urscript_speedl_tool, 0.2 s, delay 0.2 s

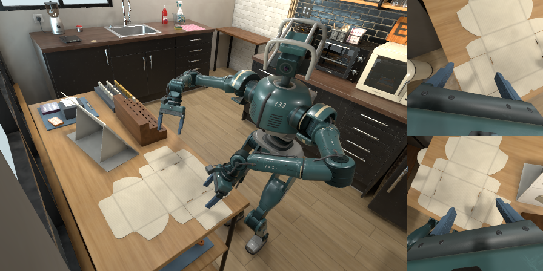R -117 665 923, -13 87 -48, -96 0 27, 91. L 69 739 609, -48 88 -3, -8 0 100, 94. Base. Camera 875, 4 60 80, 100 -7 0

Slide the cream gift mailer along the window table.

speedl(in_tool([-0.006, 0.026, 0.202, -0.01, 0.03, 0.01]), a=5) # right
rq_move(168) # right
speedl(in_tool([0.076, 0.153, 0.134, -0.01, 0.01, 0.01]), a=5) # left
rq_move(161) # left
set_base([0.000, 0.000, 0.00])
